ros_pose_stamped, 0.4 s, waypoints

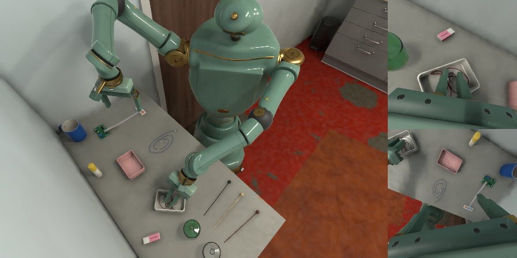R 423 -383 303, 0 0 -100, 0 -100 0, 110. L 668 -181 34, 55 -45 -70, -51 -85 14, 18. Camera 886 -51 876, -57 -8 -82, -15 99 0
right_pose: {position: {x: 0.4227, y: -0.3829, z: 0.3028}, orientation: {x: -1.000, y: 0.000, z: 0.002, w: 0.001}}
right_gripper: {position: 0.1100}
left_pose: {position: {x: 0.6680, y: -0.1813, z: 0.0343}, orientation: {x: 0.897, y: -0.221, z: 0.347, w: 0.165}}
left_gripper: {position: 0.0185}

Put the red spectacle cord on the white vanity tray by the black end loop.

right_pose: {position: {x: 0.4231, y: -0.3827, z: 0.3024}, orientation: {x: -1.000, y: 0.000, z: 0.000, w: 0.000}}
left_pose: {position: {x: 0.6677, y: -0.1792, z: 0.0383}, orientation: {x: 0.897, y: -0.217, z: 0.348, w: 0.164}}
left_gripper: {position: 0.0200}
